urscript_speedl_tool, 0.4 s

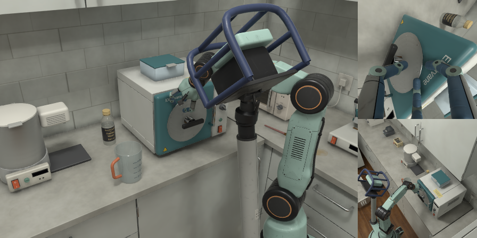R 15 538 1144, -33 80 51, -46 -61 65, 42, tips 0 -31 147, 25 13 146, -24 12 146. Camera 794, 0 47 88, 100 -1 0

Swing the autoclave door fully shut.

speedl(in_tool([-0.075, -0.081, 0.008, -0.19, 0.02, 0.01]), a=5)
rq_move(113)
set_thumb([0.000, -0.008, 0.000])
set_index([0.020, 0.015, -0.002])
set_middle([-0.022, 0.015, -0.003])
